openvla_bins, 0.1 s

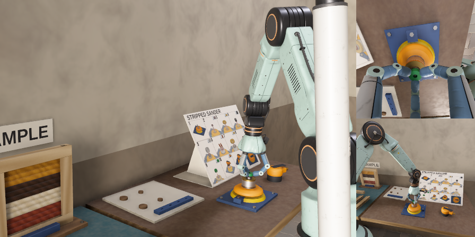R 252 202 1312, -5 98 18, 29 19 -94, 20, tips 0 -19 131, 15 9 131, -16 8 132. Base. Camera 1365, 3 -98 -18

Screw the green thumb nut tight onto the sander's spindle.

128 128 128 128 128 128 9 128 128 128 129 128 129 128 128 128 128 128 128
